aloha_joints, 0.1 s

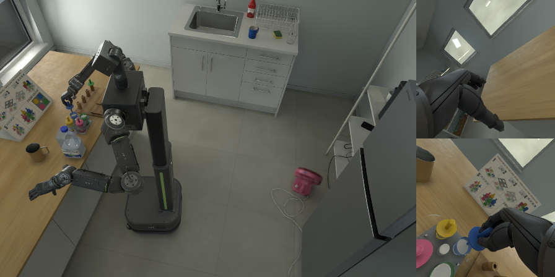R joints 82 61 -111 108 36 -47 75, 525 -271 181, 1 0 -100, 100 -1 1, 5, tips 13 30 104, 20 50 105, 5 47 105, -8 36 47, -18 35 42. L joints -63 56 59 131 43 -45 38, 384 478 319, 33 8 -94, -91 -24 -34, 81, tips 12 8 104, 18 -87 105, 3 -88 106, -10 -88 102, -24 -87 86. Torso joints 924. Base. Camera -336 1173 1611, -4 -64 -77, -100 0 5
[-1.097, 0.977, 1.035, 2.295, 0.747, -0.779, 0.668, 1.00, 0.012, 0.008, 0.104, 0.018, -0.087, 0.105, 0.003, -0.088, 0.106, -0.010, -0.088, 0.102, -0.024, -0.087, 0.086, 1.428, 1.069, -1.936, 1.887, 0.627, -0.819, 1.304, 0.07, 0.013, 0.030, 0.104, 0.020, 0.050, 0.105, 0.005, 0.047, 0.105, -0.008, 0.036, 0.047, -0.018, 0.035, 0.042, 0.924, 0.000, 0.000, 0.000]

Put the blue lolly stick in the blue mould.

[-1.097, 0.977, 1.035, 2.295, 0.747, -0.780, 0.668, 1.00, 0.012, 0.009, 0.104, 0.018, -0.088, 0.105, 0.003, -0.088, 0.106, -0.010, -0.088, 0.102, -0.024, -0.087, 0.086, 1.408, 1.071, -1.935, 1.877, 0.606, -0.794, 1.319, 0.00, 0.014, 0.039, 0.101, 0.019, 0.044, 0.103, 0.005, 0.044, 0.103, -0.008, 0.035, 0.047, -0.018, 0.035, 0.042, 0.924, 0.000, 0.000, 0.000]
